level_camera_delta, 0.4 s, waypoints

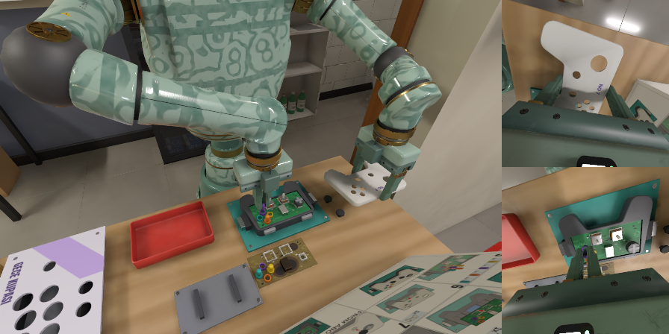R 19 415 365, 1 100 0, 93 -1 37, 8. L 267 387 397, 0 100 0, 39 0 -92, 79. Base. Camera 1302, -1 65 76, 100 2 0

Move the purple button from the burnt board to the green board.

R500502499500500500492 L500500500500500500490 B500500500
